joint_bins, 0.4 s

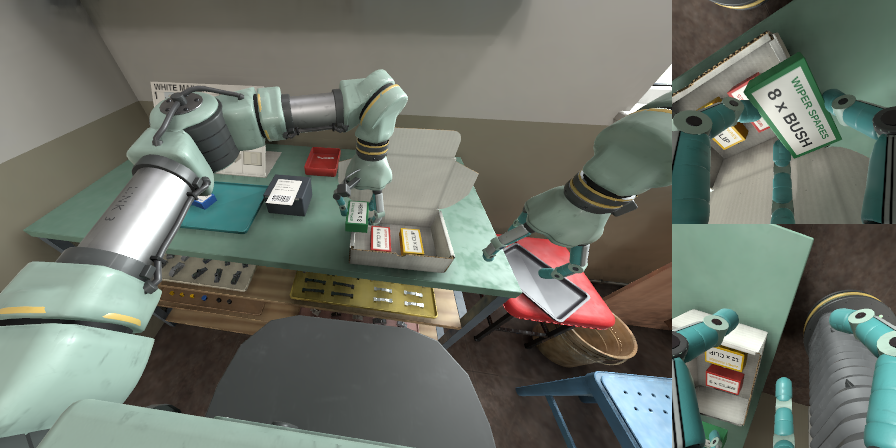R joints 112 65 -95 128 -118 113 41, 397 -301 148, 14 0 -99, -96 26 -13, 89, tips 0 -52 147, 45 26 146, -45 26 147. L joints 100 10 -90 84 -116 114 127, 499 -13 123, -4 0 -100, 0 100 0, 53, tips 0 45 147, 24 -16 144, -24 -17 144. Torso joints 254. Base. Head 7 46. Camera 106 7 490, 69 8 -72, 12 -99 0

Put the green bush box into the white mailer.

128 128 128 128 128 128 128 160 128 128 128 128 128 128 128 128 128 129 74 125 66 128 124 121 67 128 128 128 128 128 128 128 128 128 128 128 128 128 128 128
